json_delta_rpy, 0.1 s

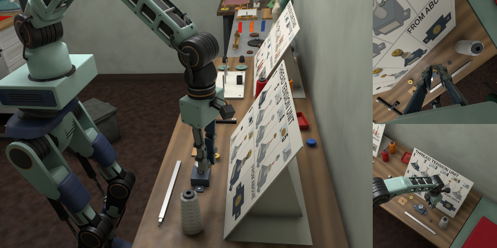R 573 -256 114, 1 0 -100, -41 -91 0, 21. Base. Camera 723 -957 654, -23 83 -52, 97 21 -8

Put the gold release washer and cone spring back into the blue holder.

{"arm": {"position": {"x": -8.3, "y": 14.0, "z": 1.7}, "grip": 0.08}}
